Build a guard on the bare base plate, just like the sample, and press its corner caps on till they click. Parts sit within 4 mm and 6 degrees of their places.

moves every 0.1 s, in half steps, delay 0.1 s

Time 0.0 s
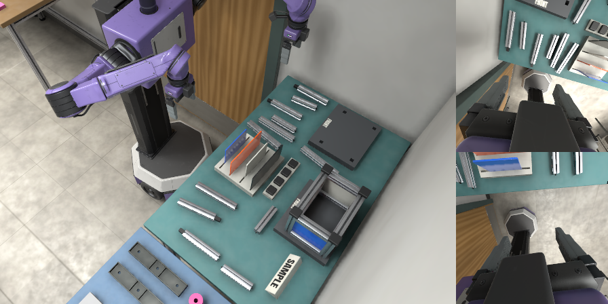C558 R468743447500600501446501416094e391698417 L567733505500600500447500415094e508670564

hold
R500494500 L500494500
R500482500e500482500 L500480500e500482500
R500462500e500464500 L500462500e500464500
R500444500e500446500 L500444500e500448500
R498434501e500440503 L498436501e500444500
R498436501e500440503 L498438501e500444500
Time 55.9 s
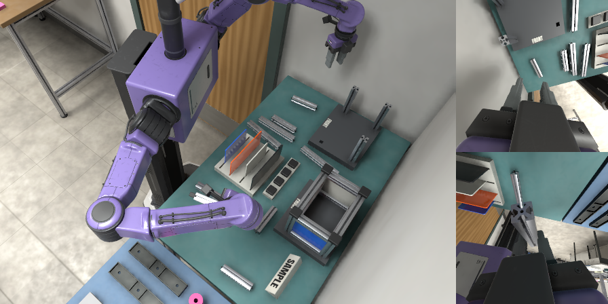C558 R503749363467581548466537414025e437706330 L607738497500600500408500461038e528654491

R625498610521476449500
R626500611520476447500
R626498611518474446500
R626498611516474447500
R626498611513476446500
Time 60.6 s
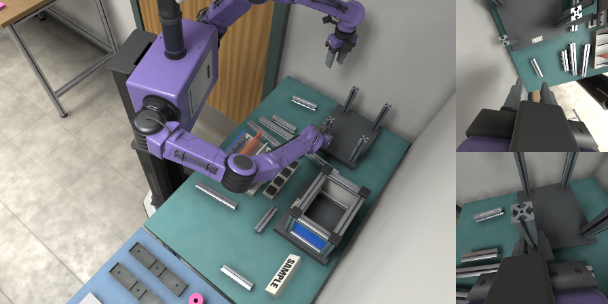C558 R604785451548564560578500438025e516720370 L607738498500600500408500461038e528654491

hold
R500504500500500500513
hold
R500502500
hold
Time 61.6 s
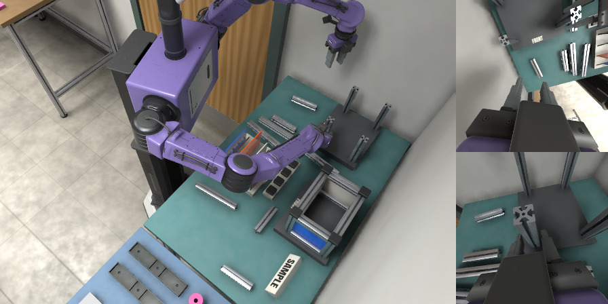C558 R604783451548564560578500438038e516719369 L607738498500600500408500461038e528654491

R498404501e496446488
R498402496e494444487
R488404477498500501500e481444471
R475406450496500504500e468446454
R459422413490500507500
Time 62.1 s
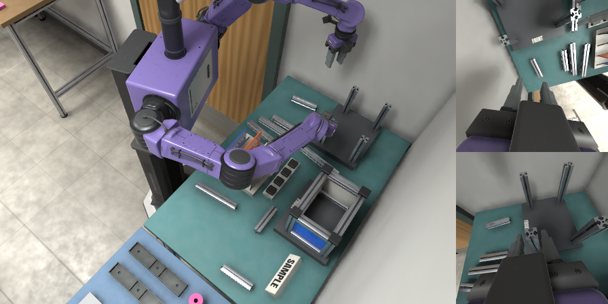C558 R603762449548564560578500437038e513705364 L607738498500600499408500461038e529654491

R443440383486500512500
R432460362479500517500
R428472353475500522500e424462429
R426478349471498526500e427466440
R426480349467498528500e430468450
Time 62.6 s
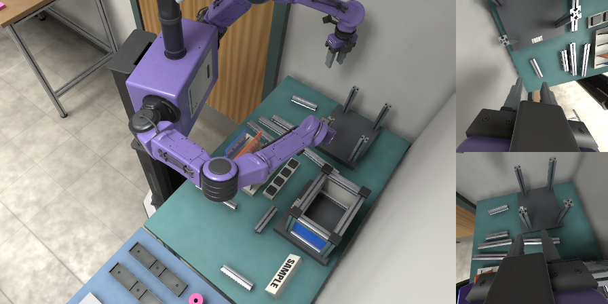C558 R591751424542575551577500437038e498696348 L607738497500600500408500461038e529654491

R425478347465498529500e433464460
R425478347465500529500e435468465
R424478346465500529500
R424478346465500529500
R424478346465500529500
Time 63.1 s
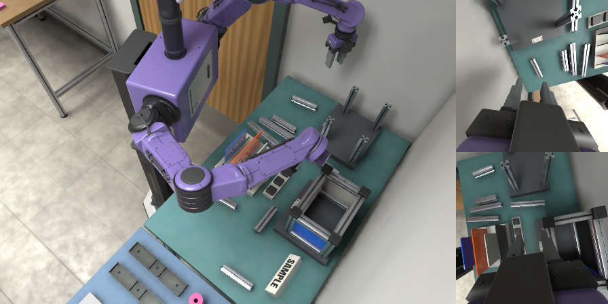C558 R576746392526591531578500437038e484689341 L607738498500600499408500461038e529654491

R424476346465500529500e449480483
R424476346467500528500e454486485
R424474346467500528500e455488487
R429476354471500523500e458490488
R436478369477500521500e461496489
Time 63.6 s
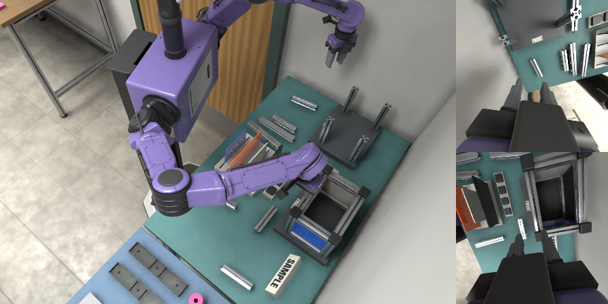C558 R560741361508599509578499437038e473686337 L607738498500600499408500461038e529654491

R450482396485500514500
R464486424
R479492454496500504500
hold
R496500493
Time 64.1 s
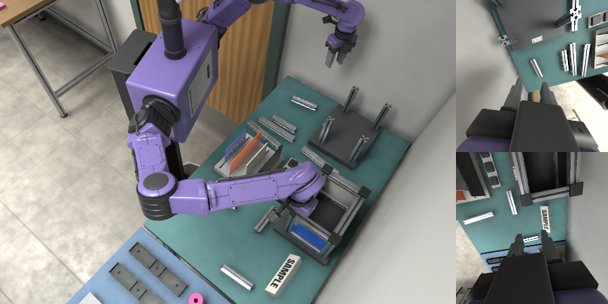C558 R552738343501600501578500437038e468686335 L607738497500600500408500461038e529654491

hold
hold
L498502501
L494508505501506502500
L484520513504514507500e505496513
L471536523507528510500e509494527
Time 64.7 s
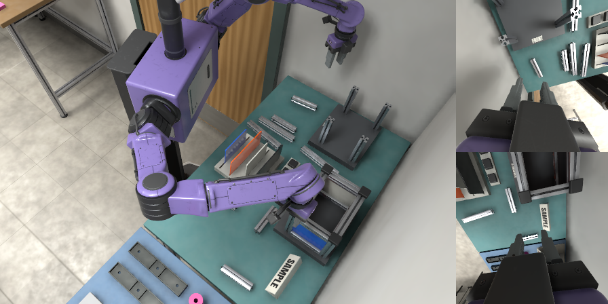C558 R552738343500600500578500437038e468686335 L607738498500600500408500462038e529654492

L459552530508542516500e512492541
L446566534510558520500e514492551
L436574532509574522500e517492561
L429578524506590521500e515492571
L428576512502606521500e515494580
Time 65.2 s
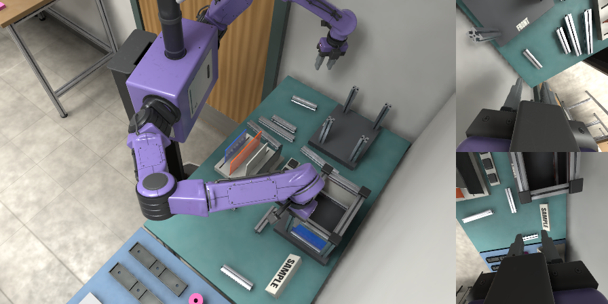C558 R552738343500600501578500437038e468686335 L597750504488599508401489498038e532652503

L431572497497620517500e515496587
L436562479493632513500e513500592
L446552460487640505500e511504593
L454538440481646498500e507508595
L463522422478646491500e506512591
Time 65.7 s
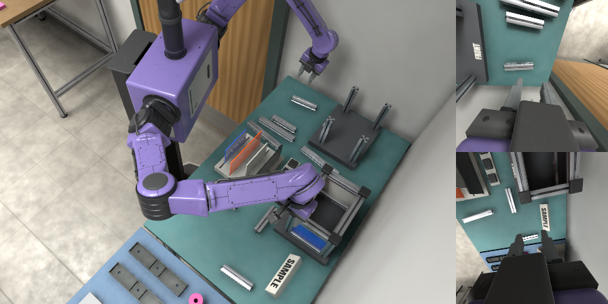C558 R552738343500600501578500437038e468686335 L583764501490598516438482577038e534653521

L469506408476640483500e502516589
L475492401475632477500e501520582
L479480401475618472500e499520574
L481472409477602471500e498520564
L483470421482584473500e497518553
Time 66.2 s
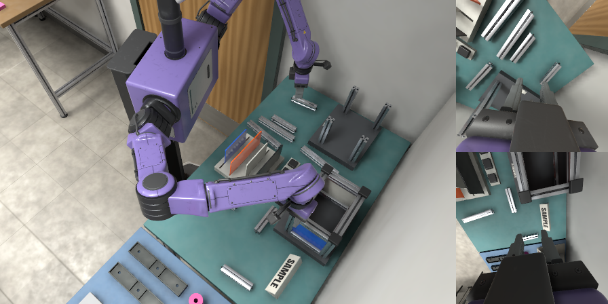C558 R552738343500600501578500437038e468686335 L577765482512599498528498596038e535656537

L485472440484564477500
L490480458489542483500
L494488479
hold
L499498498
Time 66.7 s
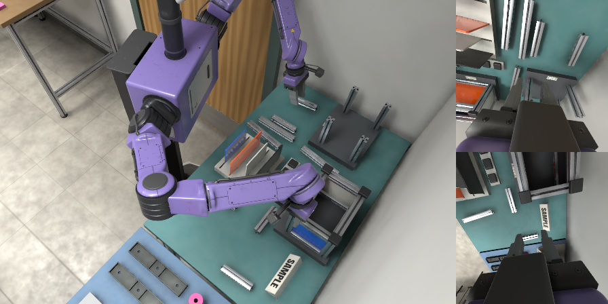C558 R552738343500600500578500437038e468686335 L575760472522596483561500579038e534658542

hold
L500500500500500500500
hold
L500508500
L500524500
L501546502
L501568502
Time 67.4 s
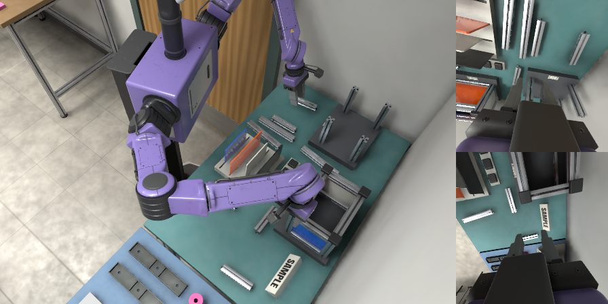C558 R552738343500600500578500437038e468686335 L575762471522596483562500579038e535658541

L501586502500502500500
L500596500e546522441
L500598500
L497596499
L498588501
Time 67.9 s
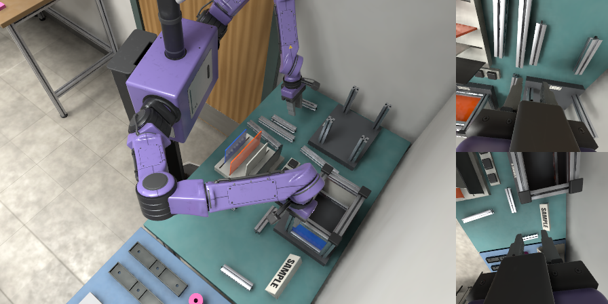C558 R552738343500600500578500437038e468686335 L575780472522596483562500578038e544663528

L498572501
L500550500
L500526500
hold
hold
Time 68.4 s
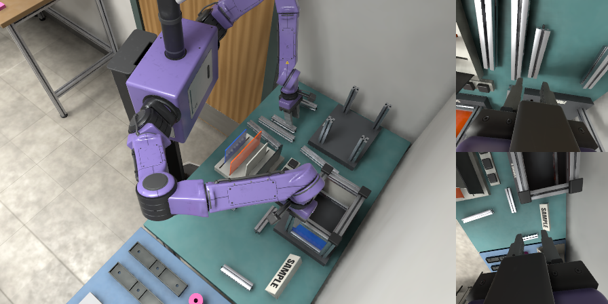C558 R552738343500600500578500437038e468686335 L575792472522596483562500578038e549667521

L500500500
hold
L500502500
L499514503
L497532504500498500500
L498550505e532548511
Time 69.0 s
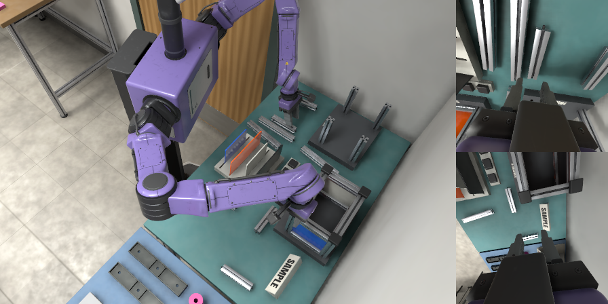C558 R552738343500600500578500437038e468686335 L575794472522596483562500578038e551669521

L498560505
L499558503
L499552503
L500534500
hold
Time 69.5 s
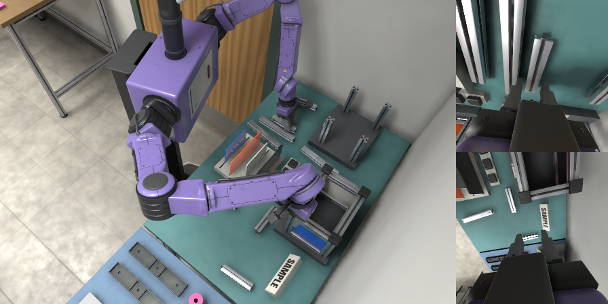C558 R552738343500600500578500437038e468686335 L575805472522596483562500579038e557680523

hold
hold
L500500500
L500500500500500500462
hold
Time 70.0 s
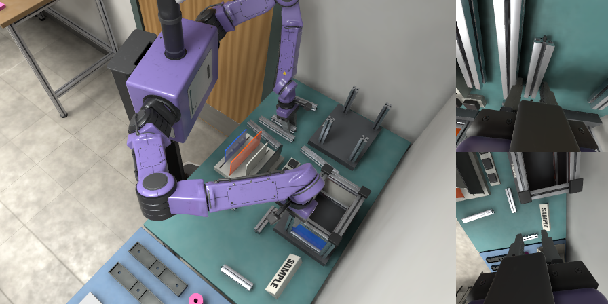C558 R552738343500600500578500437038e468686335 L575806472522596483562500579036e558681523

hold
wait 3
L500478500
L500456500
L500428500
L498408501e443410489
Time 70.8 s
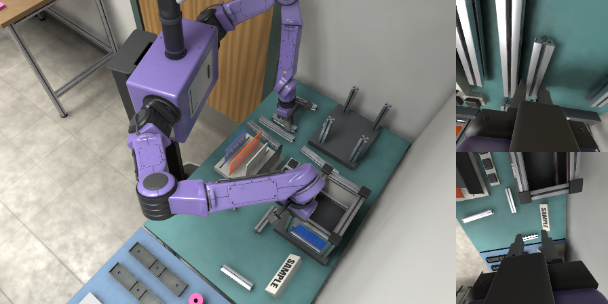C558 R552738343500600500578500437038e468686335 L575804472522596483561500579024e556678523

L500384500e428402507
L500364500e421414549
L499352498e422434586
L500346496
L513350487
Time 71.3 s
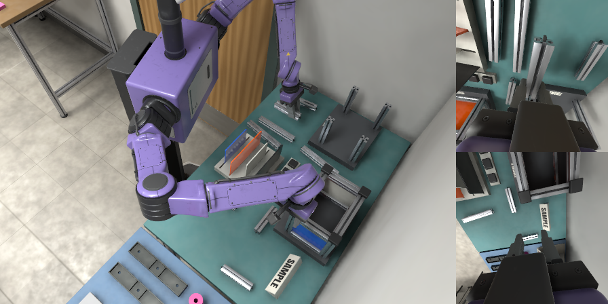C558 R552738342500600501578500437038e468686335 L575776472523596483561499579024e539658532

L533358472
L562382451
L591408432
L611444417
L622470409
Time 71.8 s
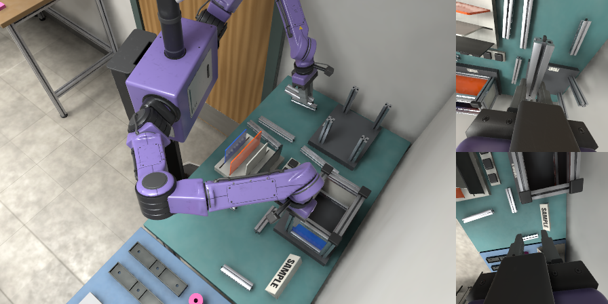C558 R551738343500600500578500437038e468686335 L584753466522596484561499579024e536658538

L625490406
L625498406497500499500
L623506407
L619516411
L601534425
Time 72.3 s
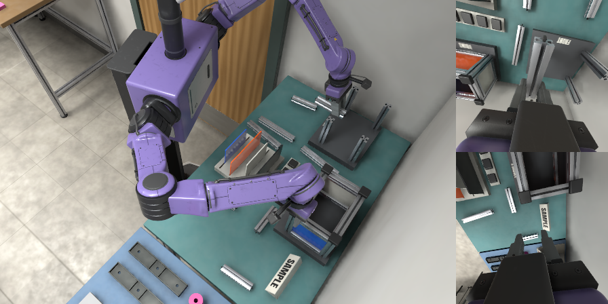C558 R552738343500600500578500437038e468686335 L612749445521596484562500579024e552671514

L579550442
L548556467
L523550484
L507534496
hold
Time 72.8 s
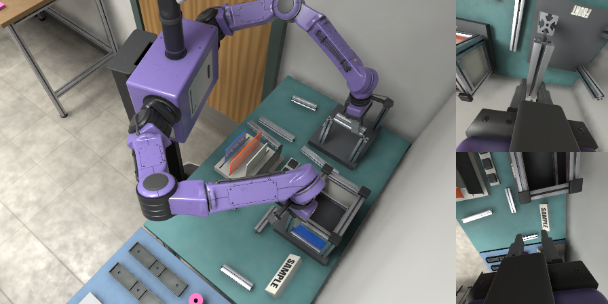C558 R552738343500600500578500437038e468686335 L625759436521596483562501579024e558683504

hold
hold
hold
hold
L499500503
L497500504
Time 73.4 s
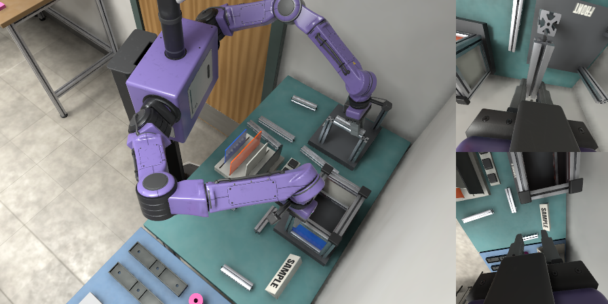C558 R552738343500600501578500437038e468686335 L625761436522596483562500579024e558683504

L497502504
L497502504500502500500
L500504504
L499506503
L499510503
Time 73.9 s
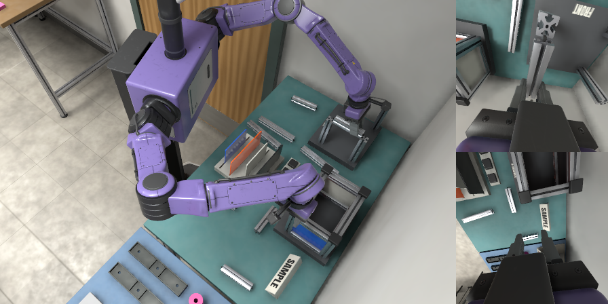C558 R552738343500600500578500437038e468686335 L625761436522596483562500578024e558683504

L498512501
L498514501
L500512500
L500512500
L500512500
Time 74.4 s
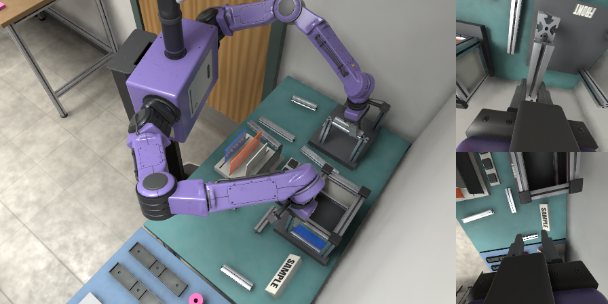C558 R552738343500600500578500437038e468686335 L624764436521596483562500578024e558684504

L500510500
hold
hold
hold
L498516501
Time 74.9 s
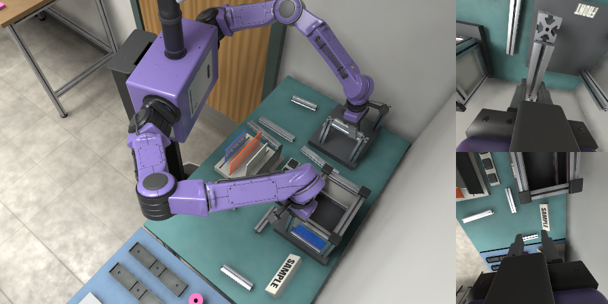C558 R552738343500600500578500437038e468686335 L625766436522596483562500578024e559685504

L498536501
L498558501
L500570500
L500574500
L498578501
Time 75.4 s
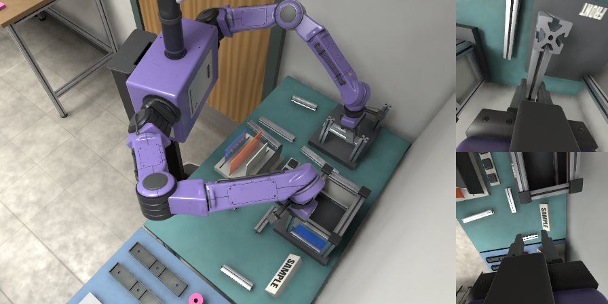C558 R552738343500600500578500437038e468686335 L625777436521596483562500578024e560690502

L498576501
L498576501
L501576502
L498574501
L500564500
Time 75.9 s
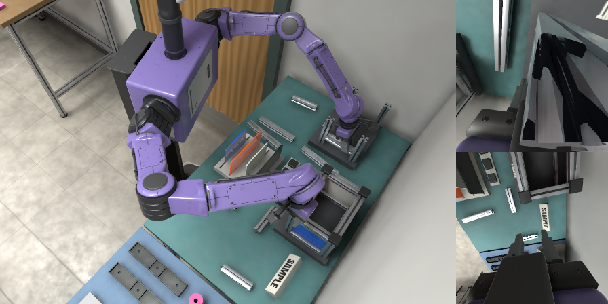C558 R552738343500600500578500437038e468686335 L625793436521596483562500578024e562700499

L498550501
L500528500
L498512501
hold
hold
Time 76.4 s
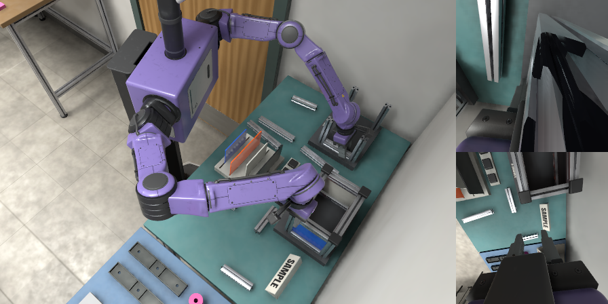C558 R552738343500600500578500437038e468686335 L624799436521596483562500578024e562704498

hold
L500502500500500500514
hold
hold
hold
L500496500
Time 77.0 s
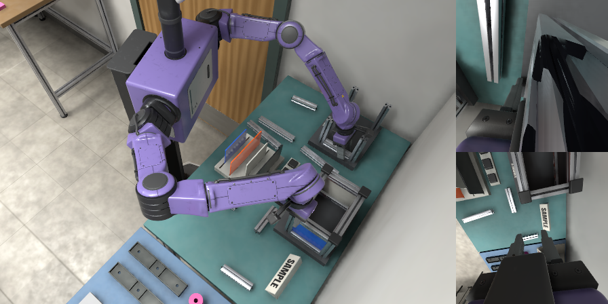C558 R552738343500600500578500437038e468686335 L624800436521596483562500578038e562704497

L500476500
L500452500
L500426500
L500408500
L501398502
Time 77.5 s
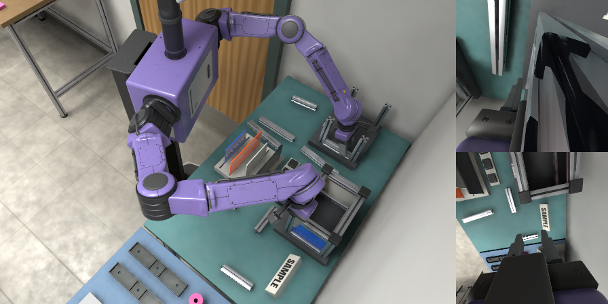C558 R552738343500600501578500437038e468686335 L624792436522596483562500578038e562700499

L500394500
L498394501
L500392500
L500386500
L500380500e484454517
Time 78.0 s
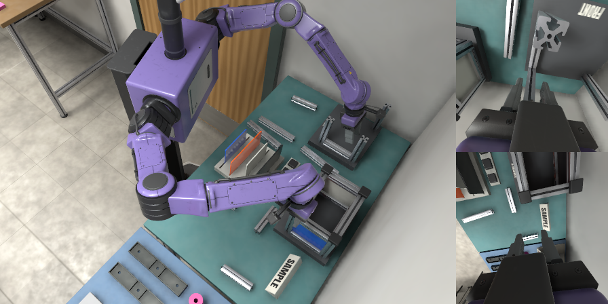C558 R552738343500600501578500437038e468686335 L625767436522596483562500578038e559685503

L500376500e483456515
L498378501e483460511
L500396500e485468505
L500420500
L500454500
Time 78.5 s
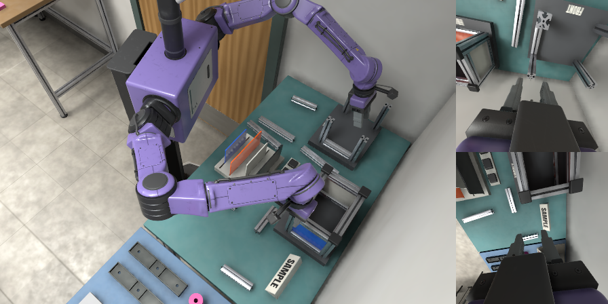C558 R552738343500600500578500437038e468686335 L624745436522596483562500578038e556678506

L500478500
hold
hold
hold
B500500496
B500500483
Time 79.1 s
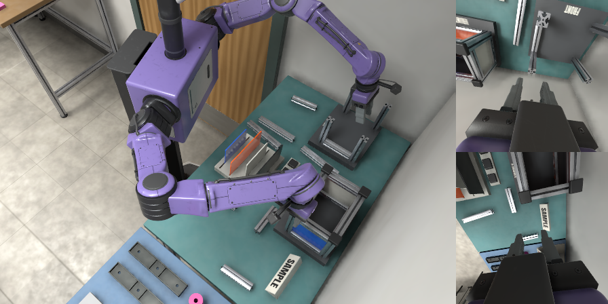C558 R551738342500600500578500437038e468686335 L624741436521596483563500578038e555676505

B499500465
R495500496 L497500495 B498500449
B498500438
R492500495 B498500433
L498498497 B498500433
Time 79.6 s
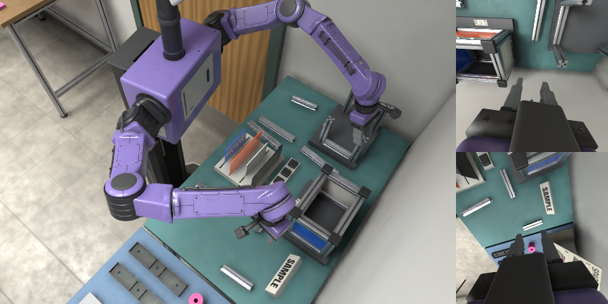C558 R526738327500600500565500424038e443686335 L615741406518596479576500565038e560676487

B499500440
L503500503 B499500452
B499500468
R504500501 L504500504 B499500486
R506498503 L504500507
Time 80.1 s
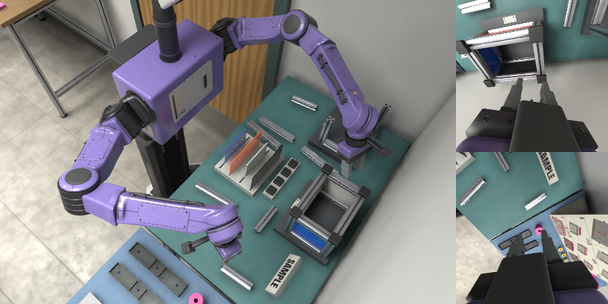C558 R504738318501600501553500415038e423686339 L604741382515596477585500553038e561677470

hold
hold
hold
hold
hold
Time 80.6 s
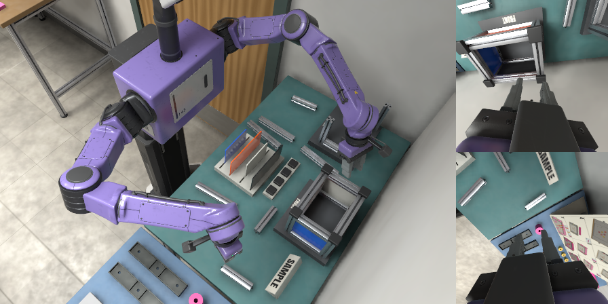C558 R505738318500600500553500415038e424686339 L605741383515596477584500554038e561676471

hold
hold
L500482514500500500513
L499466530
L498456568500498500500
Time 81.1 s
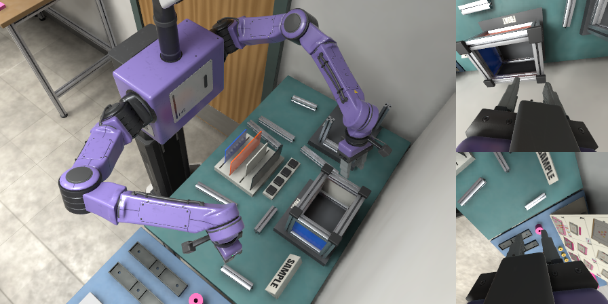C558 R505738318500600500553500415038e424686339 L605739385515596477584500554051e561675473

L496462605500496500500
L496474636500492500500
L495492651501490501500
L494520653501488501500
L495550643501488501500
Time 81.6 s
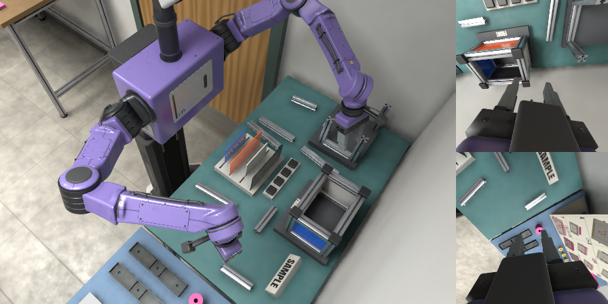C558 R505738318500600500553500415038e424686339 L604735411517596477581500558051e561665498

L493588616501488501500
L496620585501488501500
L498644551501488501500
L500654525501488501500
L499658510501488501500e533542454
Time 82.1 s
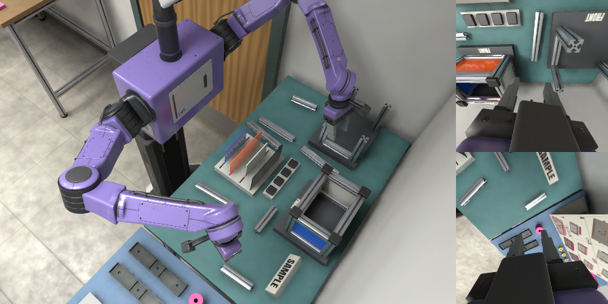C558 R505738318500600500553500415038e424686339 L604758428518596479576500565051e564668508

L499656504500488500500
L499644501500490500500
L499628501
L499602501
L499576501
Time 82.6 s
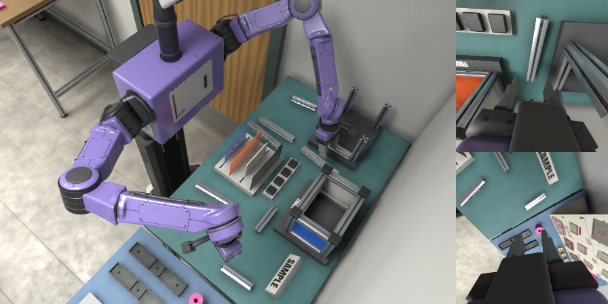C558 R505738318500600500553500415038e424686339 L603787428519596481572500570051e570678496

L500544500
hold
hold
hold
L500516500500498500500
